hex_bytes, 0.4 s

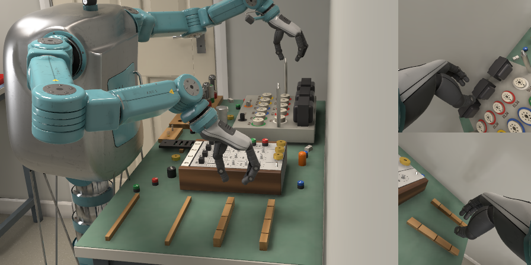R 51 513 1056, 0 100 0, 97 0 -23, 30, tips 15 24 124, 24 69 126, 6 69 125. L 271 397 1686, 5 99 13, -93 0 37, 37, tips 15 -21 124, 24 -73 125, 6 -73 126. Base. Camera 643, -2 36 93, 100 6 0

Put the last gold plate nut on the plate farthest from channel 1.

800800800800800800B0680080080080080080080080080035E8B08AC7C67AE7189DA800800800800800800800800800800800800
